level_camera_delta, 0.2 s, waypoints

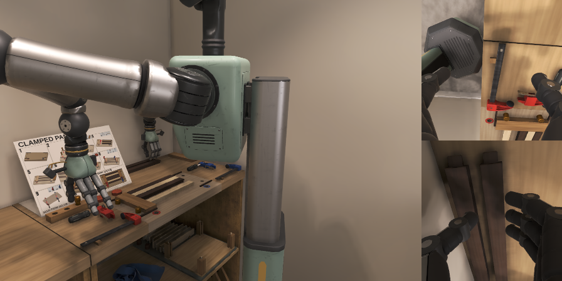R -333 496 1613, -3 100 2, 80 3 -60, 32, tips 0 -26 145, 23 24 147, 0 24 147, -23 24 147. L -368 390 797, 0 100 -1, -81 0 59, 99, tips 0 59 145, 23 -102 129, 0 -58 146, -23 -102 129. Base. Camera 1413, 0 24 97, 100 -1 0

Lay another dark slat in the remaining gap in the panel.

R503516496500500499500t500500500i500500500m500500500r500500500 L500500500500500500501t500500500i500500500m500500500r500500500 B500500500
